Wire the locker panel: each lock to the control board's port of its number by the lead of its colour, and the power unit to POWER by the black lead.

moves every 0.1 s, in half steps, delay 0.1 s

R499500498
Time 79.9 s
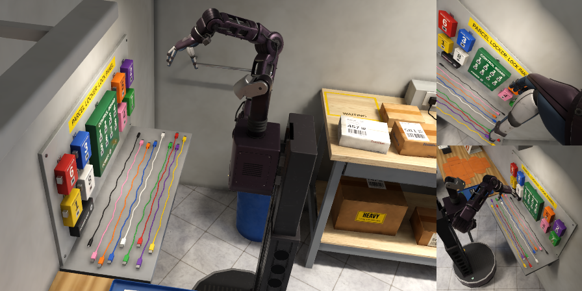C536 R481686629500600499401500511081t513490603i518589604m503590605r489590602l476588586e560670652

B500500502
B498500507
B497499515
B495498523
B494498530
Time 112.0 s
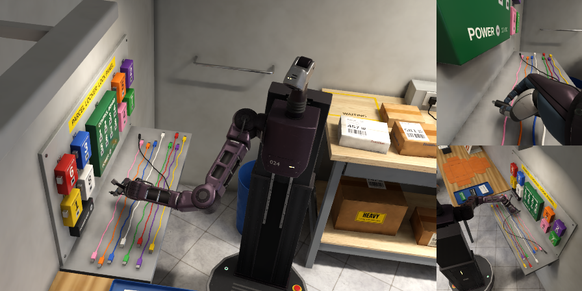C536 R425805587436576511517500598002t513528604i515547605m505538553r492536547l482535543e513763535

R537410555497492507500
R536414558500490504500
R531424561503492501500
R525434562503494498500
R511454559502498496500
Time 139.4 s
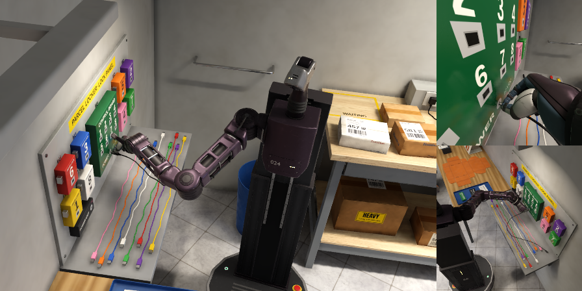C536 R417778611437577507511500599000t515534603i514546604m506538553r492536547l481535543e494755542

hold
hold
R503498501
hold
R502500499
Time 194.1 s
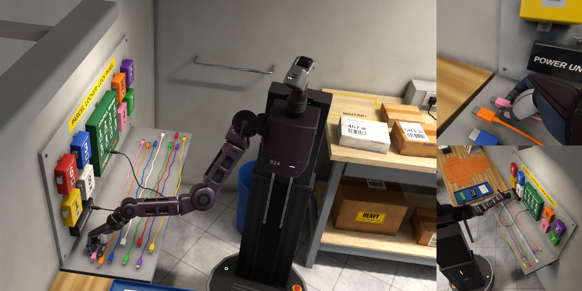C536 R416821517493583444400498510004t514527605i513552606m506536562r492534555l482533550e507781556

Rt499509497i501491497m500500499r500500499l500500499
Rt500516494i502485494m500500497r500500497l500500498
Rt501517493i503484493l501500498
Rt500518493i503483493m500500497r500500498l501500498
R501494502t500512496i502488496m500500497r500500498l501500498
R501486502t499507498i501493498r500500498l500500498
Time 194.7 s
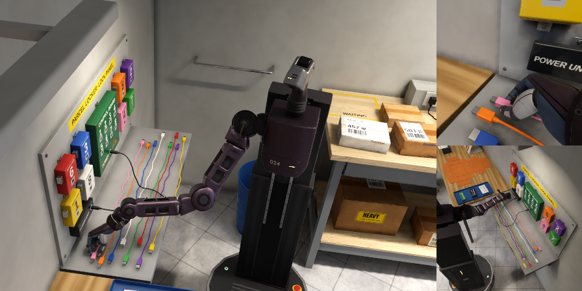C536 R416821517493583444400498510002t514529604i513551605m506537558r492534552l483533547e507781556

R503472501500502500500m500500497r500500498l500500498
R507454503r500500498l500500498
R512436509501506502500m500500498r500500498l500501498
R519422519504512502500
R530414529507518503500t501509497i501491497m500501499r500501499
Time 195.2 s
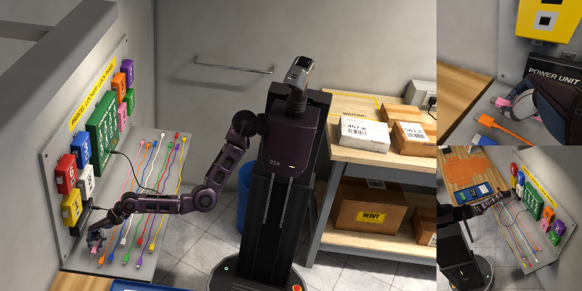C536 R417810519491583445401497513003t513528604i513551605m506537555r492534549l482534544e511780552

R537410541509524506500t501511497i502490497m500501499l500501499
R543408546509528506500t501513496i502488496r499501499e547488459
R548406550509530506500t501514495i502486495m500500499
R548404550510530505500t502515494i503484494r500501499
R546404551510530505500t502517493i503483493r500501499e521488477
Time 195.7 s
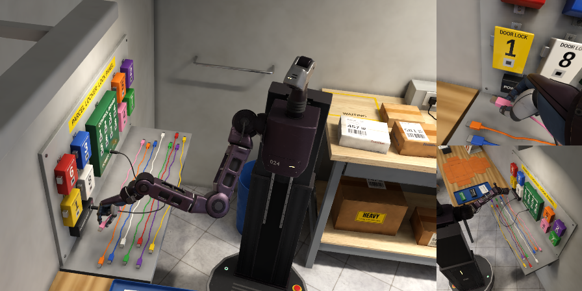C536 R426787530475586455407491534003t513529604i513551605m506537553r491535548l482535543e522777542

R546406551510532505500t502517494r500501499e508496490
R546406551511532507500e502494492
R548404550511532507500e505474474
R547404549510530505500e510452456
R547404549510530505500e512440448
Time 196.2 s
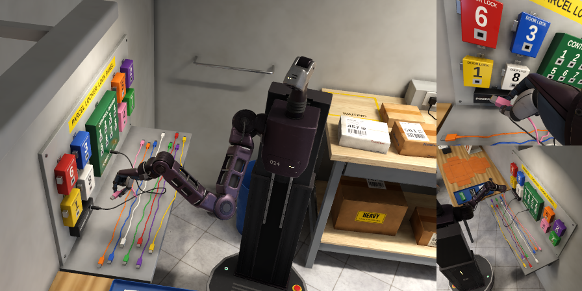C536 R437763543460587472420482557003t514529604i513551605m506537553r492536547l482535543e525772536

R545406550513532506500e510438451
R545406550513532506500e505440459
R545404550510532505500e498442466
R544408555510532505500e490448473
R541418562511532507500e482458483
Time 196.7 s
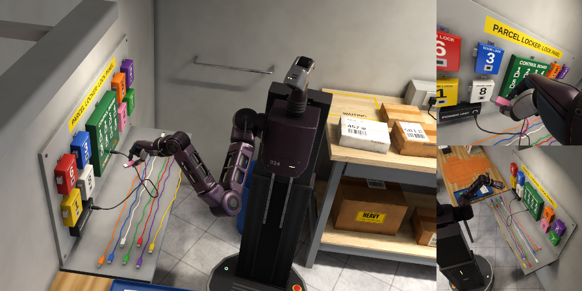C536 R448739557451587492440473575003t514529604i513551605m506537553r492536547l482535543e526757526

R534436570513532506500
R528454584513534506500
R520470596511536507500e474484500
R516484605510536508500e482476497
R509498605507534507500e472484504
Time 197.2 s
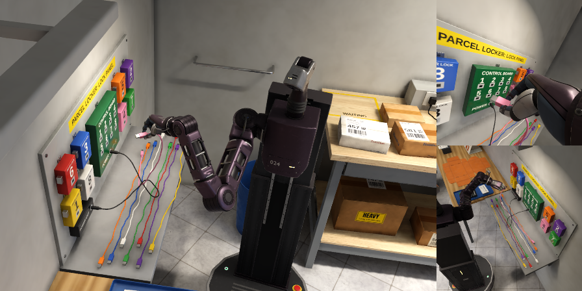C536 R454727579447583516466462586003t514529604i513551605m506537553r492536547l482535543e519751525

R500510606500532507500
R487524604491528508500
R475536600481524507500
R469544597475520509500
R465548595469520510500e423464539
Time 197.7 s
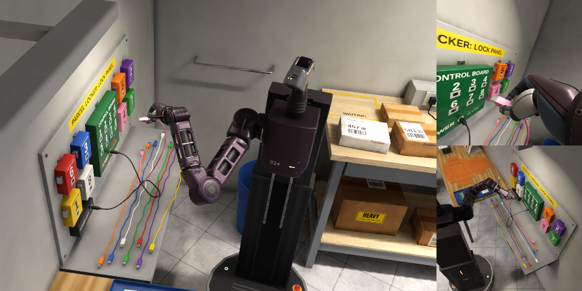C536 R451732606448582523491468594003t514529604i513551605m506537553r492536547l482535543e503748532

R461550593468518508500e423458543
R459550589468516508500e422462553
R456544577472514508500
R455534561478512507500
R454522540484508505500
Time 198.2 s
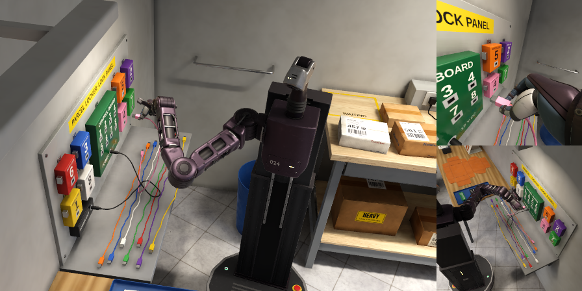C536 R440745627444583509507494600003t514529604i513551605m506537553r492536547l482535543e485739545

R454510524
R460502511
R470500505
R479498501t501511496i502488496
R490498499t500507498i501493498
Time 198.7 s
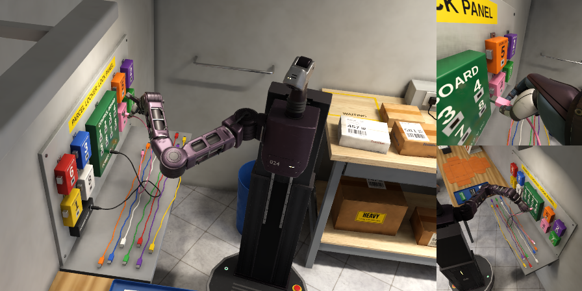C536 R429747632443582506510499600003t514529604i513551605m506537553r492536547l482535543e480737550

hold
hold
Rt501508498
hold
hold
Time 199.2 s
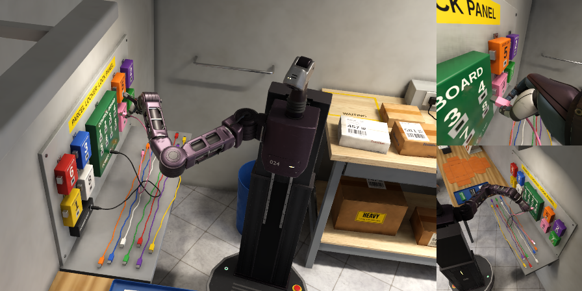C536 R428747632443582506510499600004t514528605i513551605m506537553r492536547l482535543e480737550

hold
hold
hold
hold
hold
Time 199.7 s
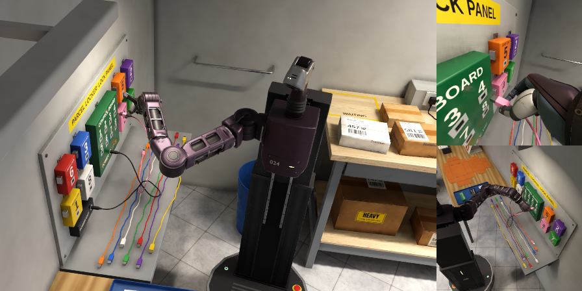C536 R428747632443582506510499600004t515528605i513551605m506537553r492536547l482535543e480737550

R496498500501500494500t500511497i502490497
R489498502504498491500t500511496i502489496
R482498502504498488500t500512496i502488496
R478496502504498488500
R479496501504498491500
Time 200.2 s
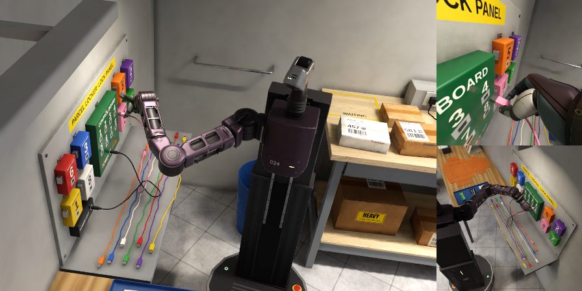C536 R425747632449586507508496600003t514529604i513551605m506537553r492536547l482535543e479737553

R485498502
R491500501
R493500500
Rt502514495i502486495
Rt503516494i503483494
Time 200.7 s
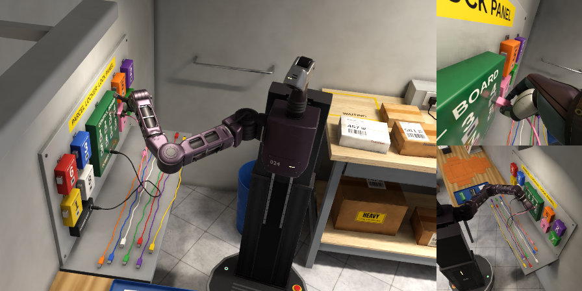C536 R423747633452587508508495600003t513529604i513551605m506537553r492536547l482535543e478737554

Rt504519493i504481493
Rt504521492i504479491
Rt504522490i502475488
Rt504524489i500473486
R498498497t507532482i506466480
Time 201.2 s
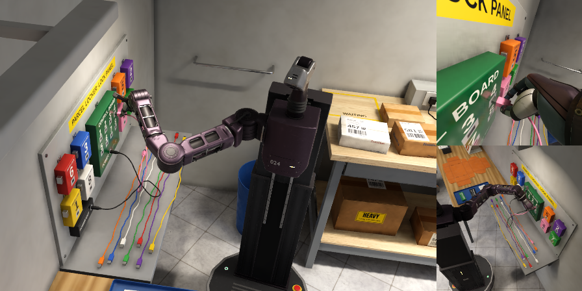C536 R422747633452587508508495600002t512530604i514551605m506537553r492536547l482535543e477737554

Rt508533481i507466479
R496498498
R492500498
R486500497
R481502496
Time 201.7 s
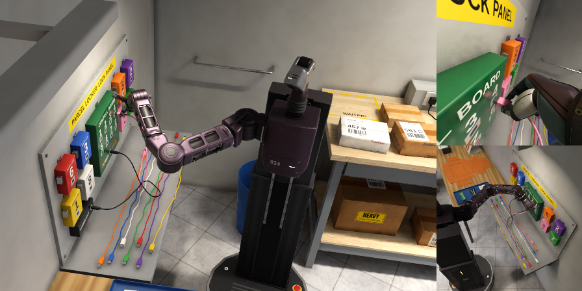C536 R421747632452587508508495600001t513531604i513551605m506537553r492536547l482535543e477737555

R478502495
R471504492
R469506491499498503500
R469506491t507532482
hold
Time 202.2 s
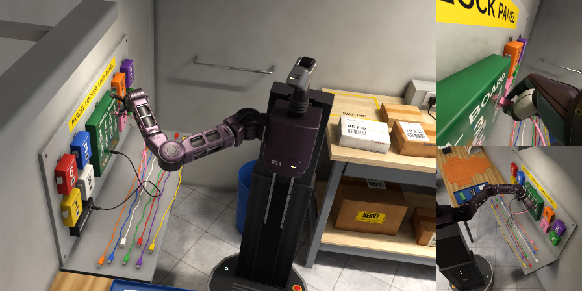C536 R419746632451587508509495600000t508533603i513553606m506537553r492536547l482535543e476736556

R479506492
hold
hold
R491502494t509527485i507465481
R500498496t504513495i503483494
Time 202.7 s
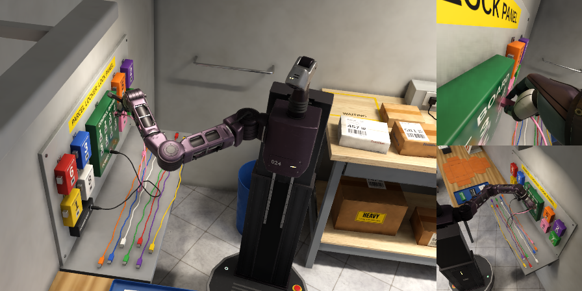C536 R418746632451587508509495600000t507533602i513554606m506537553r492536547l482535543e476736556

R516490495t499500500i500501500
R534480493t500498500i500503500
R555472494502498499500t499496500i500504500
R572472495501498497500t502491500i500503499m500499503r500499502l500499502e513480475
R577482499502496492500t503492501i500500499m500499506r500498505l500499504e515470472
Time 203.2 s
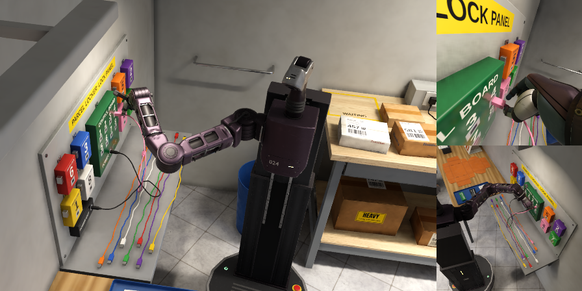C536 R427742631452587508507495600007t507528603i512559606m506537554r492535548l482534543e479734551

R574494506505494485500t504494502i500498500m500499506r500500504e512476478
R576506512507490477500t503497501m499500505r500500502
R579514517507486470500m499500502r500500502l500500501
R580516519508484467500t502500500m500500502l500500501
R579518521509482466500m500500502l500500501
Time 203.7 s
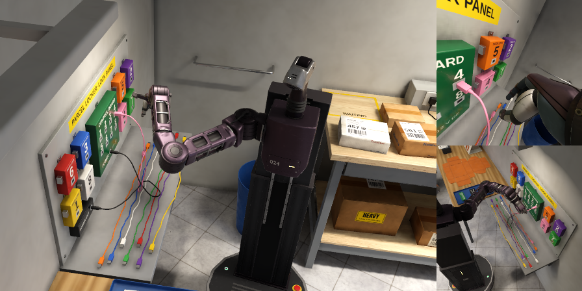C536 R447744634469595509495489599012t512522604i512557606m505536560r492534553l482534547e481731548

R572522521509480466500r500500502l500500501
R560528521510478468500m500501501l500500501
R543536520510476470500r500500502l500500501
R529542520510472475500
R514548519511470476500l501499502
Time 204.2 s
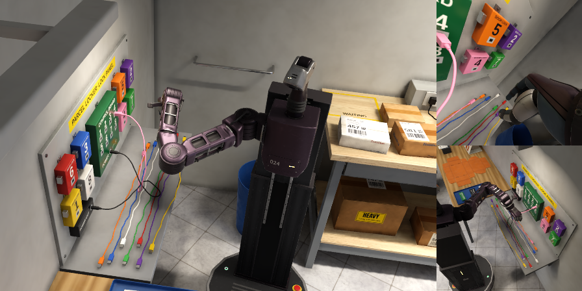C536 R461752640493599514471484594012t513522604i513557606m505537562r492534555l481534549e480734550

R507552519510468478500
R503554520511466479500l501500501e497542518
R503552520511466479500e499548522
R502552518511466479500e501544521
R502552518509466480500e501540521
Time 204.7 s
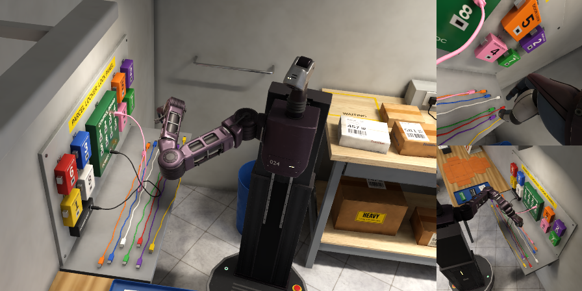C536 R462766646507597524441484579012t513522604i513557606m505537562r492534555l482533550e479745555

R503554520509466480500
R504554518511466479500
R503554517511466479500
R503554517509466480500
R503554520509466480500
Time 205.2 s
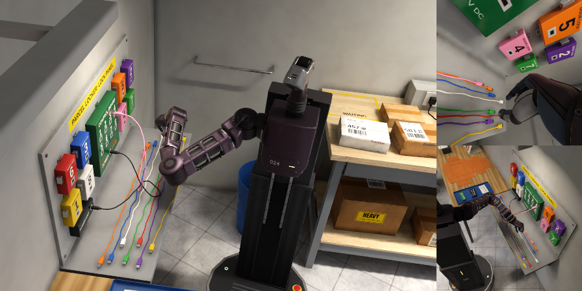C536 R463781651515592536418492556012t513522604i513557606m505537562r492534555l482533550e481757560

R503554520509466480500
R503554517511466479500
R503552517511468479500
R501552516511468479500
R494550518511468479500
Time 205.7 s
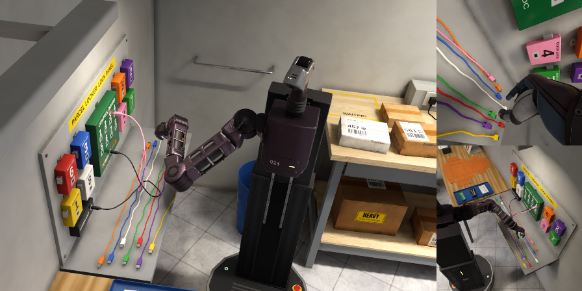C536 R463795656519585550404505529012t513522604i513557606m505537562r492534555l482533550e487770567

R478544514513468480500
R458534512517472478500
R431522510518476477500e511522526
R413512507521478477500
R407510506524480478500
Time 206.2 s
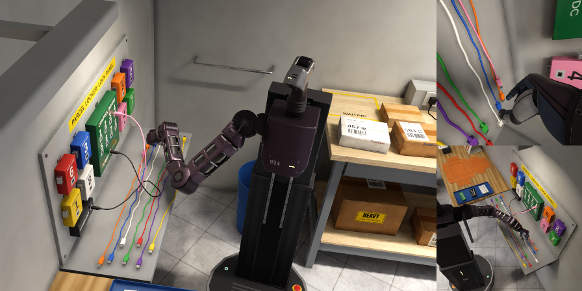C536 R450803660522572566403522508012t513522604i513557606m505537562r492534555l482533550e490777573

R411512504522482479500
R428518502517486485500
R449524501513490490500
R474526500
R490524499
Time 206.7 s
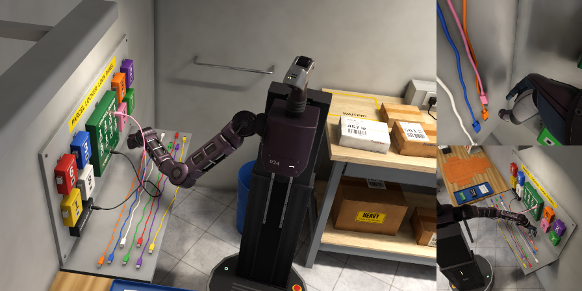C536 R434808662523559577406535501012t513522604i513557606m505537562r492534555l482533550e488777579

R499516498
R502506499500500500500
hold
hold
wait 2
R508508502
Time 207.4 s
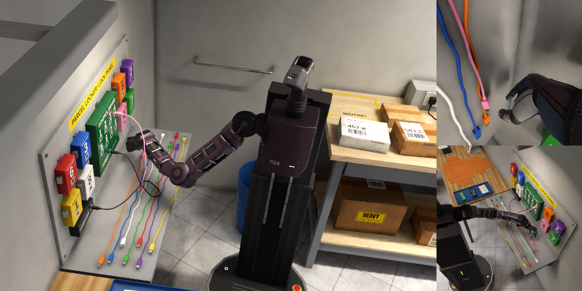C536 R433810662523559577406534501012t513522604i513557606m505537562r492534555l482533550e489777580

R512516504498498501500
R516526507496496505500
R519532507496496505500
R519532507497498502500
R514528503
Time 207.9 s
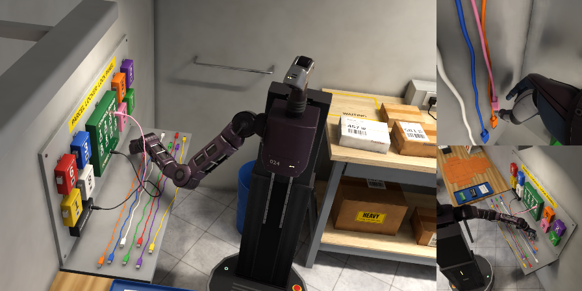C536 R437817663520562576405532498012t513522604i513557606m505537562r492534555l482533550e492781582

R508520502
R507514500
hold
hold
hold
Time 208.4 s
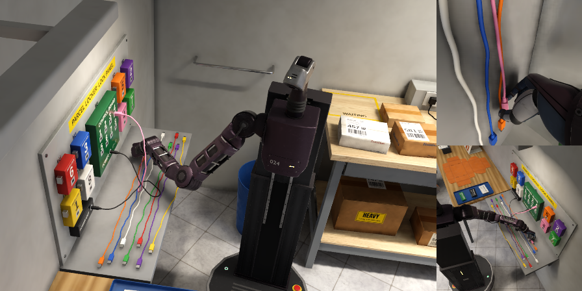C536 R438821664520562576405532498012t513522604i512557606m505537562r492534555l482533550e494782582

Rt500504500i501494500
hold
Rt500504500i501493500
Rt500504500i501493500
Rt500502500i500496499
Rt501507498i501492497m500500499r500500499l500500499
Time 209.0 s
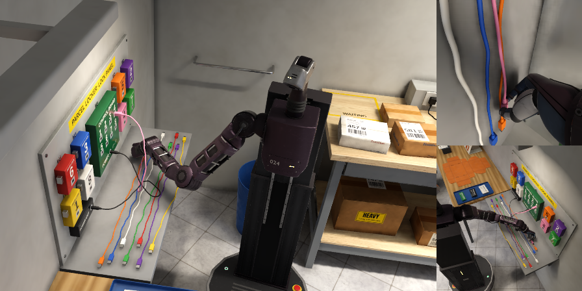C536 R438821664520562576405532498006t513525605i513550606m505537562r492534555l482533550e494782582

Rt501513496i502489495m500500497r500500497l500500498
Rt501514495i502489495
Rt501514495i502487495m500500497l500500498
Ri502487496m500500497r500500498l501500498
R502494499t501513496r500500498
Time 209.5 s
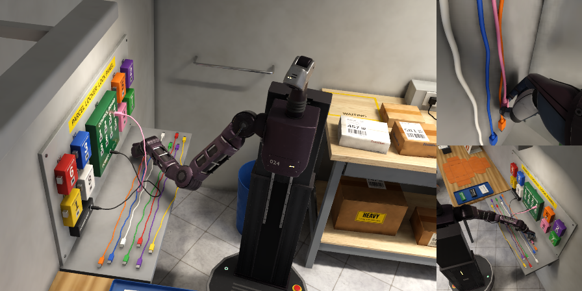C536 R438821664520562576405532498004t513527604i513550605m506537558r492534552l482533547e494782582

R502486499m500500497r500500498l500500498
R502474499500498500500
R502462499m500500498r500500498l500500498e490490495
R503454501499494503500m500500498r500500498e491492496
R505452504499488506500e498500504
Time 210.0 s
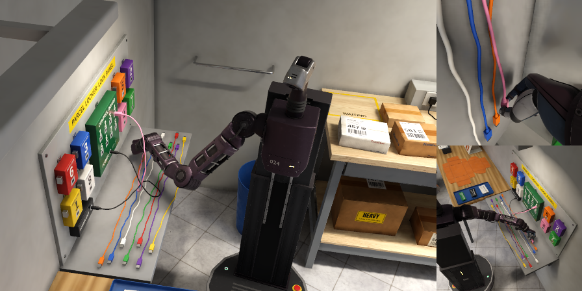C536 R438814664518562576405532496004t513527604i513550606m506537555r492534549l482533545e492781581

R509458506495480508500
R510468508495474510500m500501499r500501499l500501499
R511476510494468513500
R510480513494466513500
R510480513494464513500
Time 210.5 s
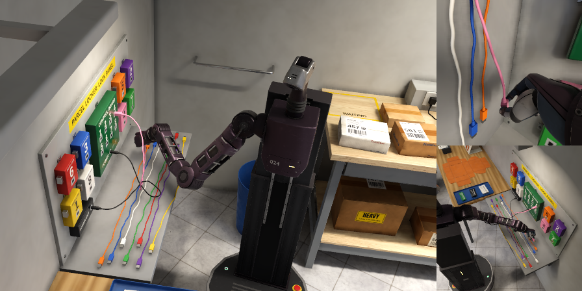C536 R439806666494566575406522472004t513527604i513550606m506538553r492535548l482534543e496785588

R510482513494464513500t501514496i502486495r499501499l500501499
R510480513494464513500
R510480513494464513500t501515495i502485494e529516562
R509480511495464515500e552524580
R509480511494464513500t501516495i503484494e573524598
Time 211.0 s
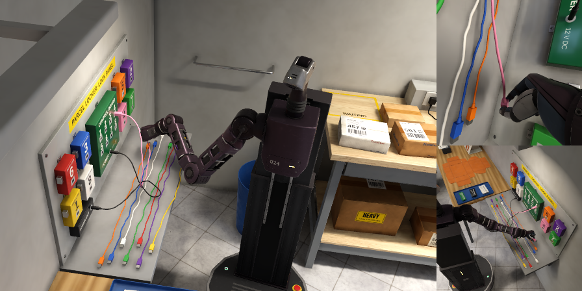C536 R440801670463567564419510443004t513527604i513549606m506538553r491536547l482535543e505791603

R509480506493464511500t501518494i503483493e578514602
R507478500494462509500i503482493e571500599
R505474492497462507500e560488592
R503472489498462504500e551478589
R502470485498462501500e542470582
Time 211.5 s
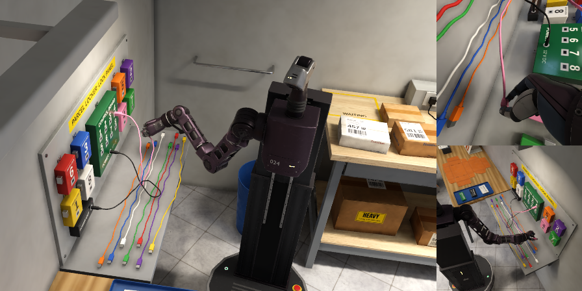C536 R441795669440566545441502419004t513527604i513549606m506538553r491536547l482535543e522790628

R503470482497460499500e533462579
R502466480497460499500e525454574
R501464483497462499500e519448573
R502462487497464499500e513442570
R500458493497464499500e505434568
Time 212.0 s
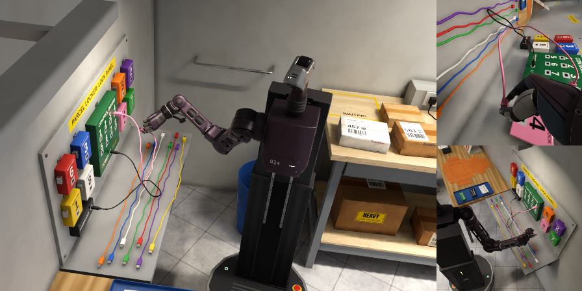C536 R441786665429567522472501404004t513527604i513549606m506538553r491536547l482535543e529778647

R492460495497470499500e493434556
R480466498499476498500e479442542
R471476499499484498500e469450529
R463486502e468458520
R465494501e472466512
